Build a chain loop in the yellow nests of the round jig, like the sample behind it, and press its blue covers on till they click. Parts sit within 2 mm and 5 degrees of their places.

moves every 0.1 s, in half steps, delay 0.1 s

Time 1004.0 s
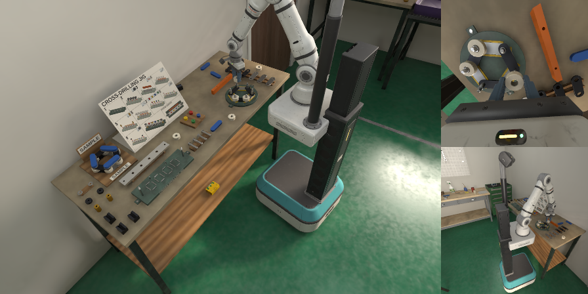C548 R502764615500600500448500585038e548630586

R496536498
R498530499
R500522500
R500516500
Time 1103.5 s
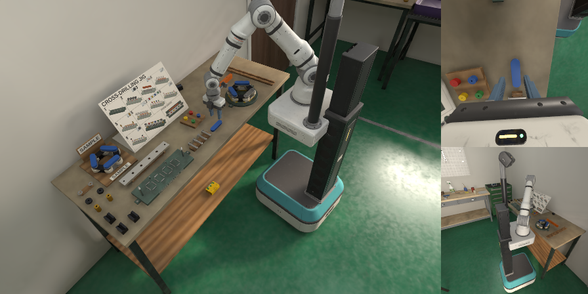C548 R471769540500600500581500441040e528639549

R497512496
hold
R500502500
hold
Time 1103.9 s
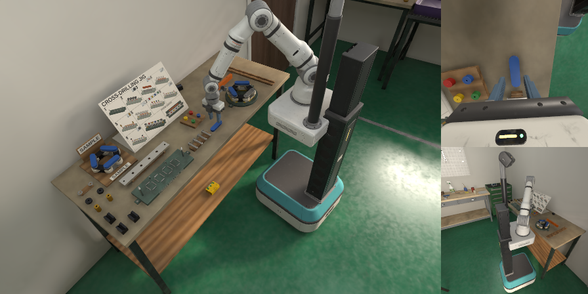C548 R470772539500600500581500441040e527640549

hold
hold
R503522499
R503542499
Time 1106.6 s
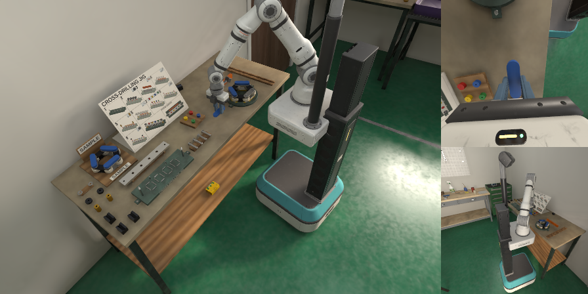C548 R482761551499600499580500440025e540630556

R576504582
R574504581
R574504581
R576504582503502499500
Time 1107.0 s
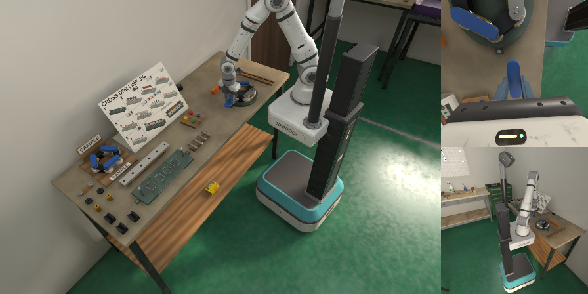C548 R495762566499600499580500440025e548625563

R576504582
R574504581
R569504574
R560502565
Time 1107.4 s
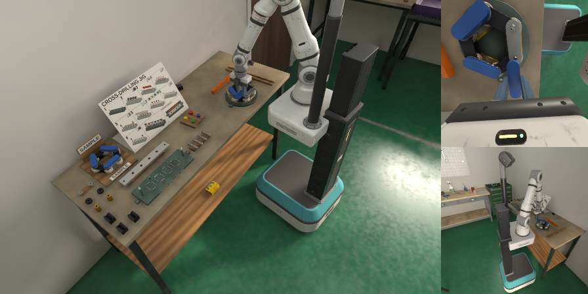C548 R511763583499600500580500439025e556623571

R543502548
R527502531
R513504515500502500500
R504506506
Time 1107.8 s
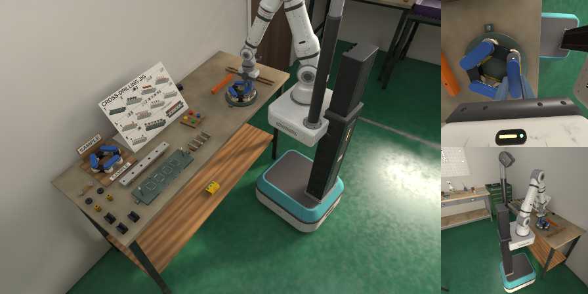C548 R519764592499600500579501439025e559622574

R500506500
hold
hold
hold
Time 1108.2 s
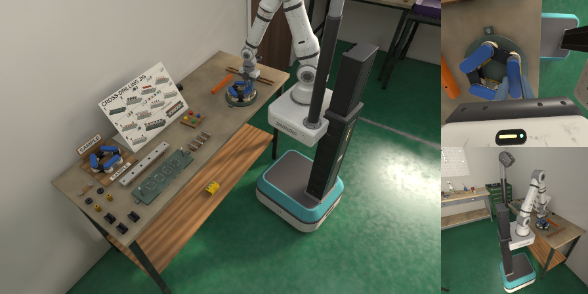C548 R519764592499600500579500439025e558623574

hold
R499512502501500498500
R501522503499498497500
R501524503
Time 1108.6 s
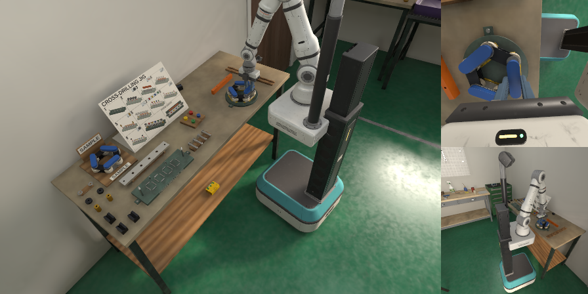C548 R519767592500600500579500439025e555624576

R500518500500500500500
R501514498
R500512500
R500508500
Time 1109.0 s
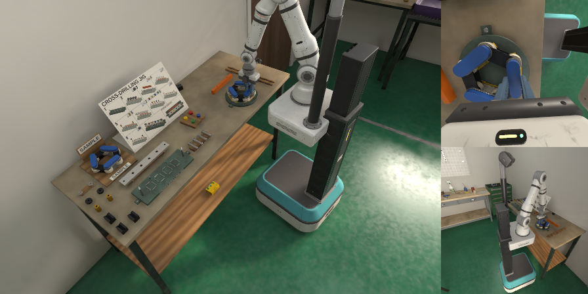C548 R519770592500600500579500439025e552626577

hold
hold
hold
R500510500
R500518500
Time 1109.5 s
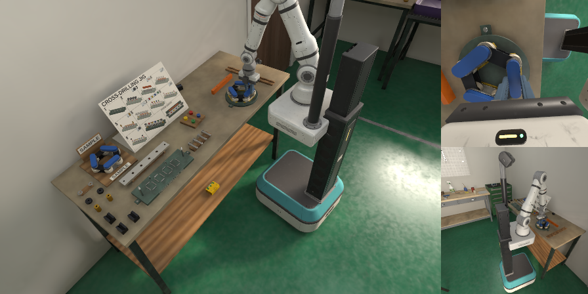C548 R519770592500600500579500439025e552626577

R500522500
R500526500
R500528500
R500530500
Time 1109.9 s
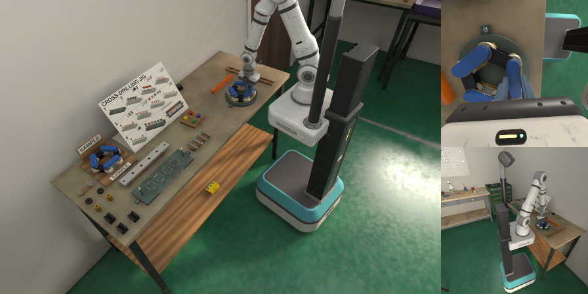C548 R519771592500600500579500439025e551626578

hold
hold
hold
R500514500
R501506498
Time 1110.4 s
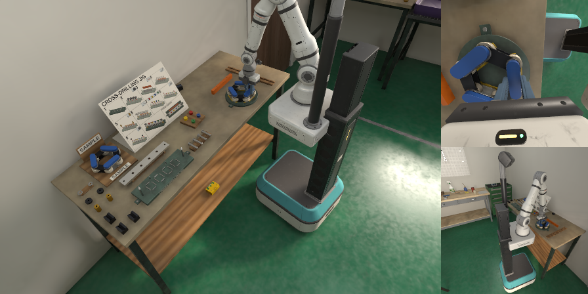C548 R519771592500600500579500439025e550626578

R501500498
R501494498
hold
hold
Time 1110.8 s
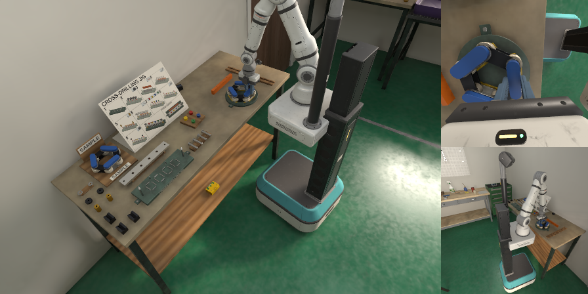C548 R519771592500600500579500439025e551626577

R502496501500500500510
R502498501
R500500500
hold
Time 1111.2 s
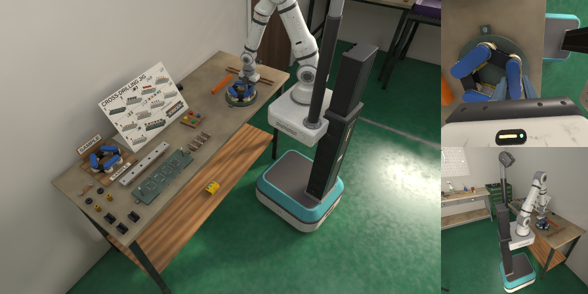C548 R519771592500600500579500439035e551626578

hold
hold
hold
hold
R500470500
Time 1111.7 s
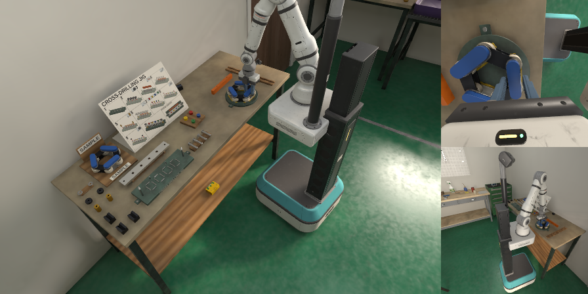C548 R519771592501600500579499439035e551626578

R500440500500500500540
R503412499500500500540
R503402499500500500540
R500404500500500500540
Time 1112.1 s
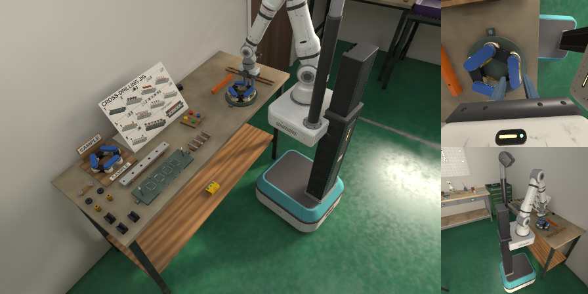C548 R519755592500600500579500439045e566619570

R500416500501500498534
R500440500
R499462502
R500484500
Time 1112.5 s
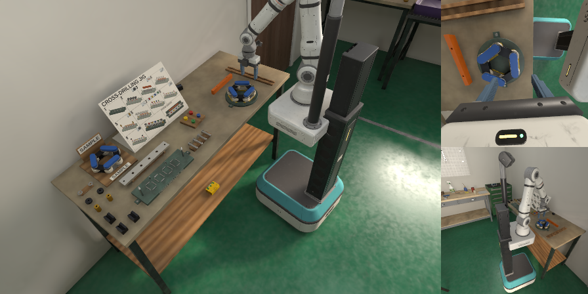C548 R519742592501600500579499439079e578617565

R499494502
hold
hold
hold
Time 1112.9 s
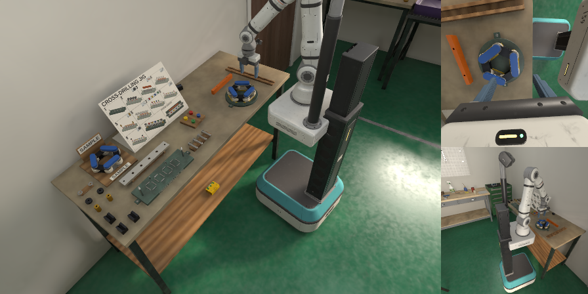C548 R519741592501600500579499439079e578617565

hold
hold
hold
hold
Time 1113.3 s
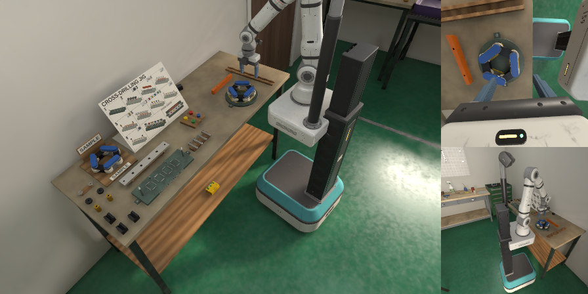C548 R519741592501600500579499439079e578617565

hold
hold
hold
hold
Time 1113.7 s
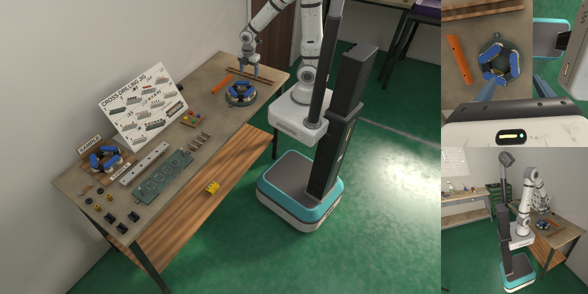C548 R519741592501600500579499439079e578617565

done
